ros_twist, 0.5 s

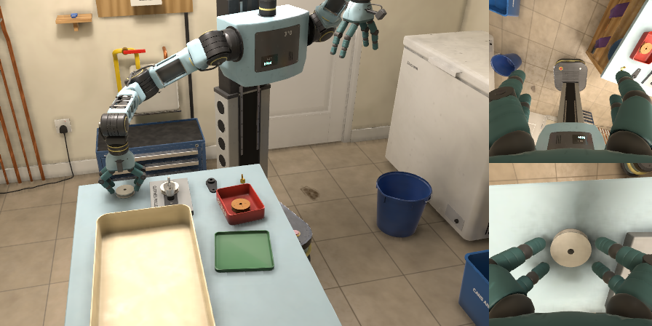R 201 -648 20, 0 0 -100, 38 92 0, 57, tips 19 -36 119, 19 37 119, -19 37 119, -19 -36 119. L 475 2 421, 0 0 -100, 0 -100 0, 112, tips 19 66 131, 19 -66 131, -19 -66 131, -19 66 131. Base. Camera 1440 -1035 859, -71 48 -52, 56 83 0

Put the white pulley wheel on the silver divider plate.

right_twist: {linear: {x: 0.000, y: 0.001, z: -0.023}, angular: {x: 0.00, y: 0.00, z: 0.00}}
right_gripper: {position: 0.041}
right_thumb: {thumb_x: 0.000, thumb_y: 0.015, thumb_z: -0.011}
right_index: {index_x: 0.000, index_y: -0.015, index_z: -0.012}
right_middle: {middle_x: 0.000, middle_y: -0.015, middle_z: -0.011}
right_ring: {ring_x: 0.000, ring_y: 0.015, ring_z: -0.012}
left_twist: {linear: {x: 0.000, y: 0.000, z: 0.000}, angular: {x: 0.00, y: 0.00, z: 0.00}}
left_gripper: {position: 0.112}
left_thumb: {thumb_x: 0.000, thumb_y: 0.000, thumb_z: 0.000}
left_index: {index_x: 0.000, index_y: 0.000, index_z: 0.000}
left_middle: {middle_x: 0.000, middle_y: 0.000, middle_z: 0.000}
left_ring: {ring_x: 0.000, ring_y: 0.000, ring_z: 0.000}
cmd_vel: {linear: {x: 0.000, y: 0.000}, angular: {z: 0.000}}
